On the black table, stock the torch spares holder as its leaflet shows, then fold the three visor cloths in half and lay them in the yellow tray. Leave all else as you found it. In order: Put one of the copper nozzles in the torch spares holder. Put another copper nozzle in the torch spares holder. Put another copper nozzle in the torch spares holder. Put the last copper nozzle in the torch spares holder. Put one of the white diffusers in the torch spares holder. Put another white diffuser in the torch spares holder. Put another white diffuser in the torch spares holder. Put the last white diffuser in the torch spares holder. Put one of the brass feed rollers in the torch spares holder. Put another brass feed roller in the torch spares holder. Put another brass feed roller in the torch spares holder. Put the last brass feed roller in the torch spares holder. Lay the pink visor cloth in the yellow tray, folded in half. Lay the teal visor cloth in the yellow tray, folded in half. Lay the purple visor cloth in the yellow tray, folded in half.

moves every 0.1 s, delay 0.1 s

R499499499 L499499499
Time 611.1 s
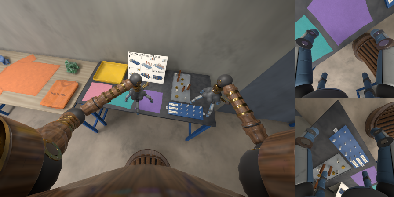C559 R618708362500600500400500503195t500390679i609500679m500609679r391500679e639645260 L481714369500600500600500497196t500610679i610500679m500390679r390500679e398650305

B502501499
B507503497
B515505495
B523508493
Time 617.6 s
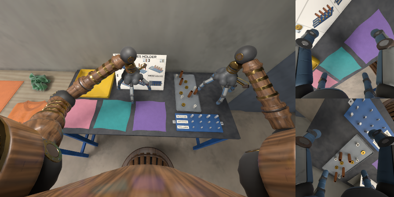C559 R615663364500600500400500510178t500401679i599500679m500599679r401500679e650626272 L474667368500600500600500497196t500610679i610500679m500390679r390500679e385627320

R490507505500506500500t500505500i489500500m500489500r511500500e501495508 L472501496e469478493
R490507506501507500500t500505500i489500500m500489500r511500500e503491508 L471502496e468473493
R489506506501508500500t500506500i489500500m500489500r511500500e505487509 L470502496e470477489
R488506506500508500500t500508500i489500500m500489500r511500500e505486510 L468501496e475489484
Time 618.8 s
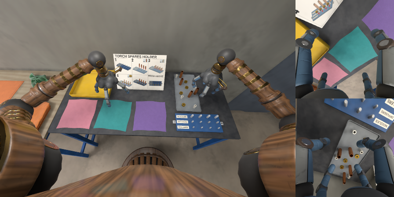C559 R602673373500600500409500542111t500429679i560500679m500560679r440500679e653616283 L435670363500600500600500497196t500610679i610500679m500390679r390500679e356616297

R489507506500509500500t500512500i487500500m500487500r513500500 L468501496e487496480
R489507506500508500500t500513500i487500500m500487500r513500500 L468501496e488496480
R489508506501508500500t500513500i487500500m500487500r513500500 L469502495e489496480
R489508506501508500500t500513499i494500499m500494499r506500499 L470502495e489496480
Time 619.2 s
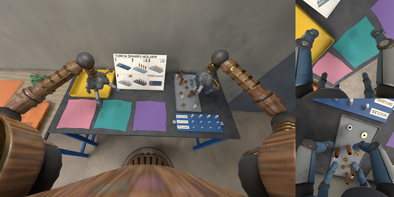C559 R596677376500600499417500555076t500447679i543500679m500543679r457500679e649619288 L419671361500600500600500497196t500610679i610500679m500390679r390500679e348613284

R489507506500507500500t500513499i494500499m500494499r506500499 L470502495e491496482
R490506506500507500500t500506499i498500499m500498499r502500499 L471501496e492496484
R491506505501507500500t500505498i487500496m500487496r513500496 L473501496e492496484
R492506505501506500500t500501500i499500500m500499500r501500500 L475501496e494497486
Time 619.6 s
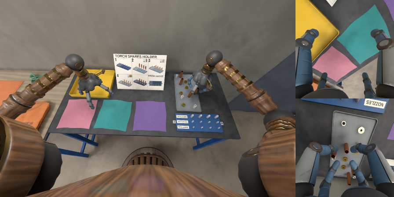C559 R592680379500600499423500564056t500460678i536500679m500536679r464500679e646622291 L408672360500600500600500497196t500610679i610500679m500390679r390500679e345612277

R492506504500506500500t500503501i501500501r499500501 L476501496e495497487
R492505504500506500500 L478501497e495496489
R493505504501505500500t500504501i502500501m500502501 L481501497
Rt500508497i487500495m500488495r512500495 L489500498
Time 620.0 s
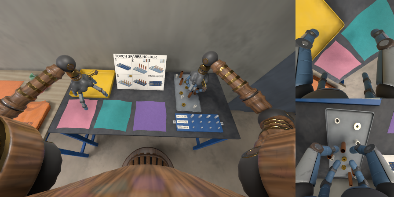C559 R589683382500600500429500571052t500463679i534500679m500534678r466500679e643624293 L397673359500600500600500497196t500610679i610500679m500390679r390500679e342611270

R499500499500501500500t500502500i500500501m500500501r499500500
Ri502500501m500502501r498500501
R501500499
hold
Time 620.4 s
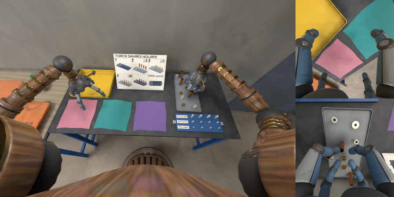C559 R588684382500600500431500573047t500466679i533500679m500533678r467500678e642625294 L394673358500600500600500497196t500610679i610500679m500390679r390500679e342610269

Rt500499500
Rm500501500r499500500 L500499498
R500499498 L501498497
hold
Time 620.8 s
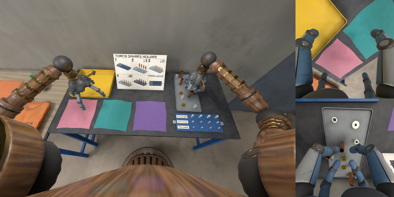C559 R588684382500600500431500573049t500465679i534500679m500534679r466500679e642625294 L394673358500600500600500497196t500610679i610500679m500390679r390500679e342610268

hold
R501499499
hold
R501500499500497500500t500501500i498500500m500499500r501500500
R502503498500492500500t500508497i488500496m500489496r511500496
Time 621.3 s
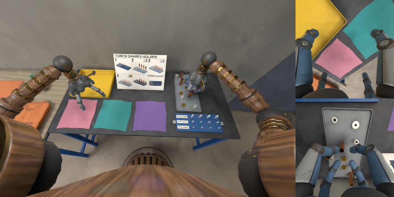C559 R588684382500600500430500571050t500465679i534500679m500535679r465500679e642624293 L395673358500600500600500497196t500610679i610500679m500390679r390500679e342610268

R504504498500489500500t500502500i498500500m500498500r502500500
R505504498500487500500t500506498i491500497m500491497r509500497
R505505498500485500500t500513494i481500490m500481491r519500491
R504506497500485500500t500499501i504500501m500503501r497500501
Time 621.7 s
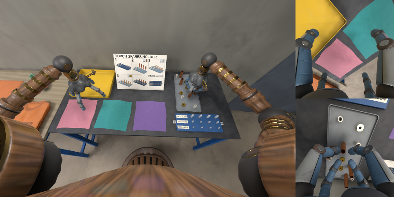C559 R589686382500600500419501559036t500471677i526500677m500527676r473500677e643623293 L395673358500600500600500497196t500610679i610500679m500390679r390500679e341610268

R504505498501486501500t500494503m500509504
R504504498501487501500m500513506r487500506
R503506498500491500500
R501510499
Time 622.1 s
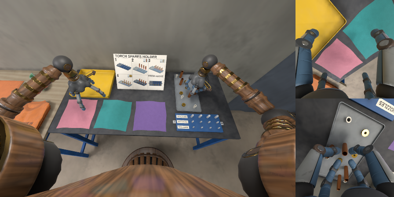C559 R591688381500600500409500541042t500469679i531500678m500531678r469500678e645622292 L395673358500600500600500497196t500610679i610500679m500390679r390500679e341610268

R500514499e497503502
R500517499500500500500e497504501
R500517499
R500516498
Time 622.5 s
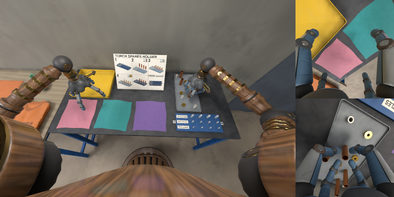C559 R591695381500600500408500539043t500468679i532500678m500531679r469500679e644623291 L395672358500600500600500497196t500610679i610500679m500390679r390500679e341610268

R501511499 L500499499
R501504499
R500500499
hold
hold
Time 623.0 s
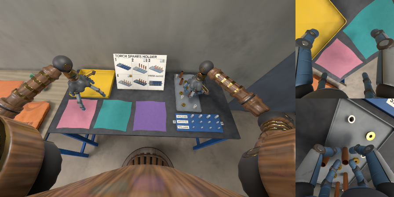C559 R591699381500600500408500539043t500468679i532500678m500531679r469500679e643625291 L395672358500600500600500497196t500610679i610500679m500390679r390500679e341610268

Rt500505500i496500500m500496500r504500500
hold
Rt500505500m500496500r505500500
Rt500505500i496500500m500495500r505500500
Rt500505500i496500500r505500500
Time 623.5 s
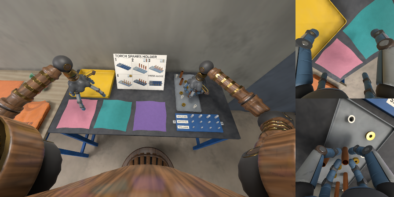C559 R591699381500600500408500539035t500473679i528500678m500528679r472500679e643625291 L395672358500600500600500497196t500610679i610500679m500390679r390500679e341610268

Rt500505500i496500500m500495500r505500500
Rt500505500i496500500m500495500r505500500
Rt500505500i496500500m500495500r505500500
Rt500505500i496500500m500495500r505500500
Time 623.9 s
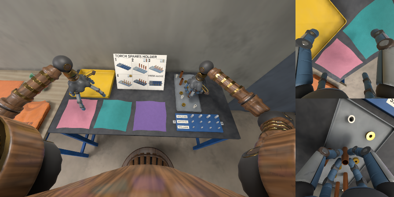C559 R591699381500600500408500539024t500479679i524500679m500523679r478500679e643625291 L395672358500600500600500497196t500610679i610500679m500390679r390500679e341610268

Rt500500499i495500500m500498500r505500500
Ri501500500m500500499r506500500
Rt500505498i495500497m500493497r506500497
Rt500512495i486500492m500485492r513500492
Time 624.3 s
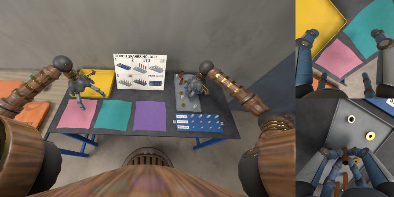C559 R591699381500600500408500539021t500480679i522500680m500521680r482500680e643625291 L395672358500600500600500497196t500610679i610500679m500390679r390500679e341610268

Rt500513494i483500491m500483491r515500490
hold
hold
R500489499
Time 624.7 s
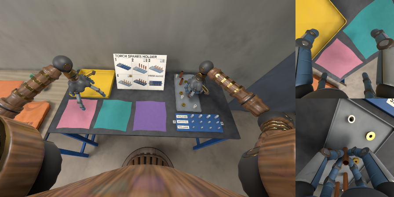C559 R591699381500600500408500539017t500483679i521500678m500520679r483500679e643625291 L395672358500600500600500497196t500610679i610500679m500390679r390500679e341610268

R500479499
R501473499
R501471497500502500500i483500491m500483491r515500491
R499472489500504500500t500513493i481500489m500480489r517500489e506491499
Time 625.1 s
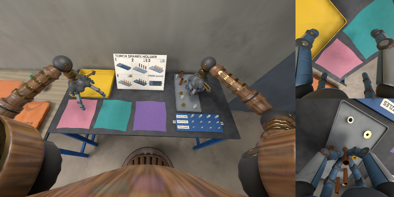C559 R591690381500600500408500540017t500483679i521500678m500520679r483500679e645623291 L395672358500600500600500497196t500610679i610500679m500390679r390500679e341610268

R498475480500506500500t500514492i479500488m501478488r519500488e508495492
R498483471500508500500t500515492i478500488m501477487r520500488e507502485
R496491465500509500500
R496497463499508500500e507505478
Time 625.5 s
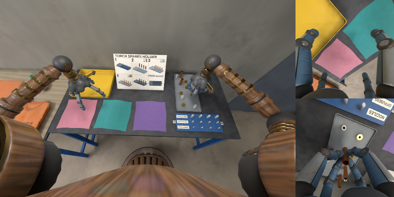C559 R589681369500600501414500550017t500483679i521500678m500519679r483500678e649623284 L395672358500600500600500497196t500610679i610500679m500390679r390500679e341610268

R496499462499508501500e513494480
R496500462499508501500e512495479
R496500462499508500500e508501477
R496500463499508500500e510493481
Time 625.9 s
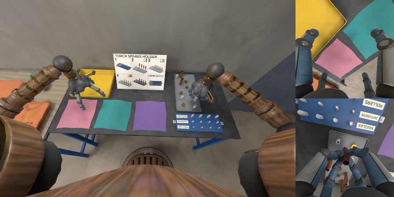C559 R588681355500600501419500559017t500483679i521500678m500519679r483500678e653622276 L394672358500600500600500497196t500610679i610500679m500390679r390500679e341610269

R496500465499508500500e512489482
R497500467499507500500e507497481
R497500469499506501500e502505480
R497502473499506501500e500507482
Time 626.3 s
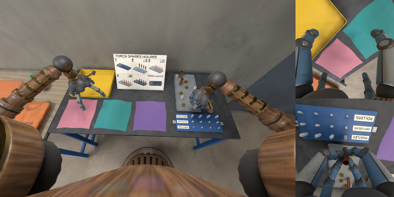C559 R586681341500600501427500568017t500483679i521500678m500519679r483500678e657620266 L394673358500600500600500497196t500610679i610500679m500390679r390500679e341610269

R497503478499505500500
R498502487499503500500
R500500495
Ri478501487m501478487
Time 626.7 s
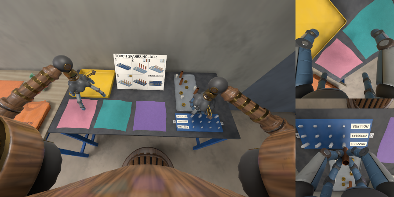C559 R585682334500600500431500573017t500483679i521500678m500519679r483500678e657622259 L394672358500600500600500497196t500610679i610500679m500390679r390500679e341610269

hold
R500500499
R501505499
R503510499
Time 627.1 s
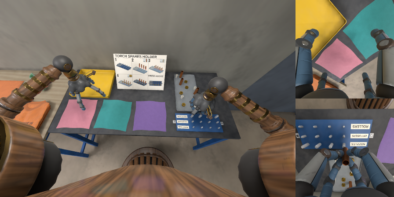C559 R585683333500600500431500573017t500483679i521500678m500519679r483500678e657622259 L395672358500600500600500497196t500610679i610500679m500390679r390500679e341610269

R504512499
R504511499
R502506499
hold
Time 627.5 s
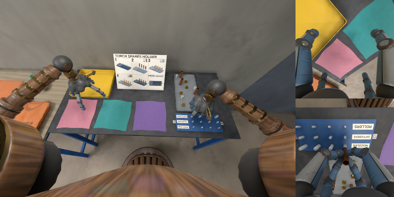C559 R587688333500600500431500573017t500483679i521500678m500519679r483500678e657624257 L394672358500600500600500497196t500610679i610500679m500390679r390500679e341610269

R500499499
hold
R500500499
R500502499
R500505499
R501506499
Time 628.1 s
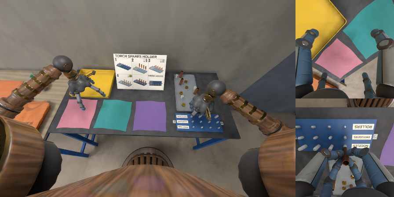C559 R587688333500600500431500573016t500483679i521500678m500519679r483500678e657624257 L394672358500600500600500497196t500610679i610500679m500390679r390500679e341610269

R501507500
R500508500
R500509499501500500500
R500508499t501514492i478502487m502477487r520501488
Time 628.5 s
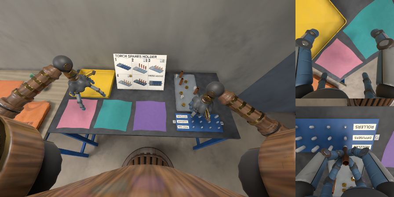C559 R587692334500600499431500572017t500483679i521500678m500519679r483500678e656625256 L394672358500600500600500497196t500610679i610500679m500390679r390500679e341610269

R500508499
R500508500
R500508500
R500507500
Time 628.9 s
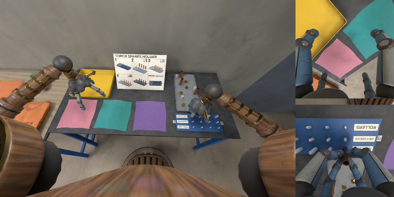C559 R587696334500600500431500572017t500483679i521500678m500520679r483500678e655626255 L394672358500600500600500497196t500610679i610500679m500390679r390500679e341610269

R500506500
hold
hold
hold
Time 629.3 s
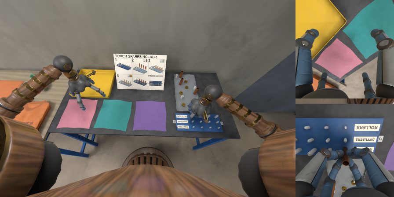C559 R587697334500600500431500572016t500483679i521500678m500519679r483500678e655627255 L395673359500600500600500497196t500610679i610500679m500390679r390500679e342610270

R500505500t501521487i469502479m502469479r529501480
R500506500t501523485i466502476m502466476r532501477
R500507500t501523485m502465476
R500507500t500524485i467500478m500465477r532500477
Rm500465476
hold
R500507500
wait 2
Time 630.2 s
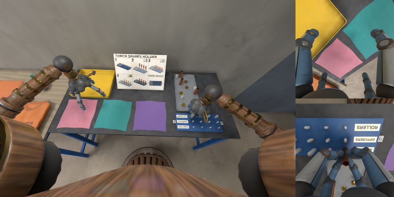C559 R587698334500600500431500573016t500483678i520499677m500519678r484499678e655627255 L395673359500600500600500497196t500610679i610500679m500390679r390500679e342610270

R500505500
R500503500
R500501500
R500498500
R500497500
R500495500
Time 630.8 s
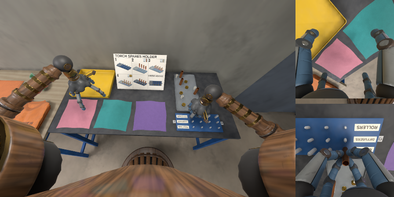C559 R587697333500600500431500572016t500483679i520499678m500519678r484499678e655626255 L394672359500600500600500497196t500610679i610500679m500390679r390500679e341610269

hold
hold
hold
R500501500
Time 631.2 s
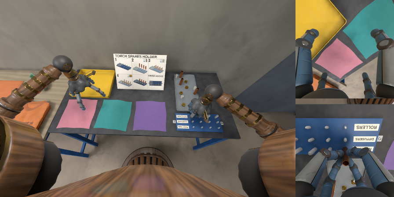C559 R587696333500600500431500572016t500483678i520499678m500519678r484499678e655626255 L394672358500600500600500497196t500610679i610500679m500390679r390500679e341610269

R500503500
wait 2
R500500500
hold
Rt500519488i474501484m500473483r525500483
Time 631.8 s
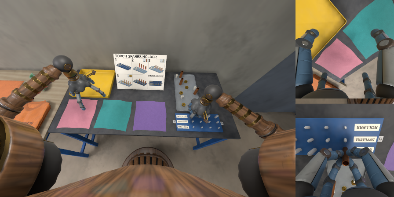C559 R587697334500600500431500572016t500483679i520499678m500519678r484499678e655627255 L395672359500600500600500497196t500610679i610500679m500390679r390500679e341610269

Rt500507496i491500495m500490495r509500495
Rt500499500i501500500m500501500r499500500
Rt500499500i501500500r499500500
Rt500499500i501500500m500502500r499500500
Rt500499499i501500499m500502499r498500499
Rt500494499i505501499m500506499r494500499
Rt500489499i511501500m500509500r489501500
Rt500490500m500507501
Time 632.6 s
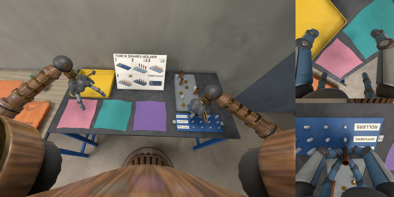C559 R587697334500600500431500572031t500475678i527499678m500525678r477499677e655627255 L395672358500600500600500497196t500610679i610500679m500390679r390500679e341610269

Rt500495500i505501501r494501501
Ri499501501
Ri497500501r499500501
Rt500501500i497500500
hold
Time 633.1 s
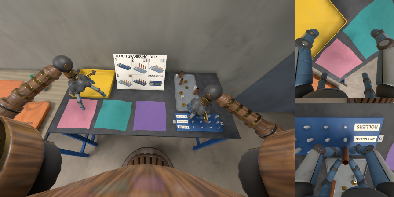C559 R587697334500600500431500572040t500469678i531500679m500529679r471500678e655627255 L395672358500600500600500497196t500610679i610500679m500390679r390500679e341610269

Rm500501500
R500498499
R500491499
R500482499
R500476499
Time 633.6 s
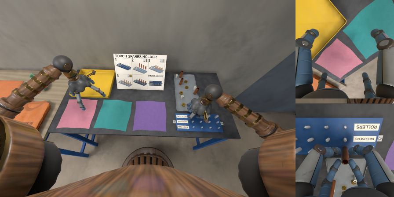C559 R587696334500600500431500572040t500470678i530500679m500530679r470500679e655626255 L394672358500600500600500497196t500610679i610500679m500390679r390500679e341610269

R501475500
R504479509
R508485520
R510492528
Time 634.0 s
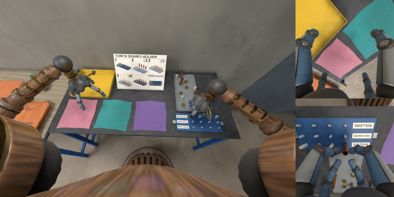C559 R587686335500600501431500573040t500470678i530500679m500530679r470500679e657623258 L395672358500600500600500497196t500610679i610500679m500390679r390500679e342610269

R511497531
R511499532
R511499532
R511499533
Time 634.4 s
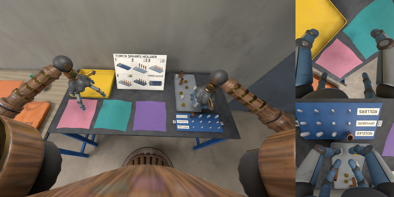C559 R592684349500600500431500573040t500470678i530500679m500530679r470500679e656621267 L395672358500600500600500497196t500610679i610500679m500390679r390500679e341610269

R512499534
R512499534e496491525
R512499534e496490525
R512499534e494492525
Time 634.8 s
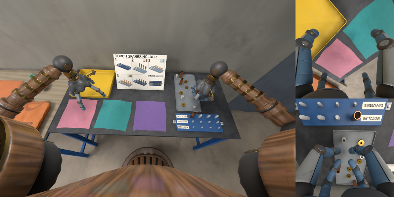C559 R596684364500600499431500572040t500470678i530500679m500530679r470500679e655618278 L394672358500600500600500497196t500610679i610500679m500390679r390500679e341610269

R512500533e493493524
R512501532
R511503530
R509509526
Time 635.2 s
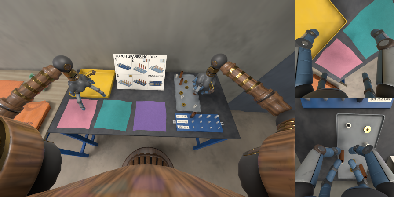C559 R602684381500600499431500572040t500470678i530500679m500530679r470500679e651614290 L394672358500600500600500497196t500610679i610500679m500390679r390500679e341610268

R507515520
R504521511
R502524502
R500524499e495508501
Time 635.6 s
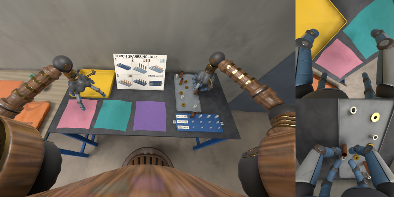C559 R605690388500600499431500572040t500470678i530500679m500530679r470500679e648615293 L395673358500600500600500497196t500610679i610500679m500390679r390500679e341610268

R500521498
R500512498
hold
hold
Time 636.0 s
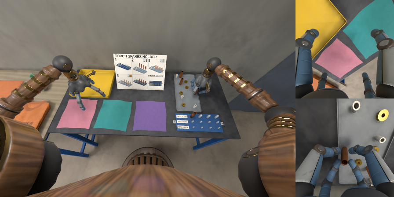C559 R605699389500600500431500572040t500470678i530500679m500530679r470500679e646618293 L394672358500600500600500497196t500610679i610500679m500390679r390500679e341610268

hold
hold
Rt500504500i495500500m500496500r505500500
hold
Rt500504500i495500500m500495500r506500499
